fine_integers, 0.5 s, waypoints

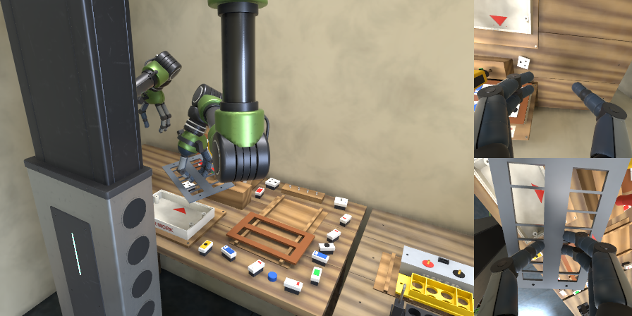R 234 -20 189, 16 -1 -99, 92 -36 15, 25, tips 0 -21 145, 12 22 146, -12 19 146. L 374 268 251, 0 0 -100, 0 100 0, 60, tips 0 39 146, 12 -38 147, -12 -38 147. Base. Camera -527 -574 676, 80 44 -41, 49 -87 3
23433,-1965,18882,25058,17181,1954,2482,0,-2122,14490,1151,2240,14643,-1151,1901,14569,37350,26806,25106,43,-31411,-52,5953,0,3892,14570,1151,-3770,14682,-1152,-3771,14682,0,0,0

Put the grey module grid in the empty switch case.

20142,3507,7524,20488,23765,42,1013,0,-938,14096,1152,1130,14274,-1152,1195,14357,37423,26817,25071,42,-31407,-45,5951,0,3894,14608,1152,-3806,14685,-1152,-3807,14685,19,-1,-2
